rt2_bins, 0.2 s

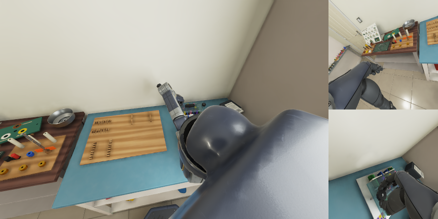R 420 -635 91, 0 0 -100, -25 -97 0, 18, tips 7 29 123, 25 60 126, 8 64 125, -10 43 56, -22 42 51. L 354 393 374, 0 0 -100, -100 0 0, 96, tips 15 12 123, 21 -106 124, 4 -106 125, -13 -107 122, -28 -104 102. Base. Head -52 44. Camera 84 -66 693, 44 -57 -70, -79 -62 0

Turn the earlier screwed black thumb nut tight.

0 128 128 128 127 128 126 245 129 128 128 128 128 128 128 128 128 128 128 128 128 128 128 128 128 128 128 128 128 0 128 128 128 128 128 128 128 128 128 128 128 128 128 128 128 128 128 128 128 128
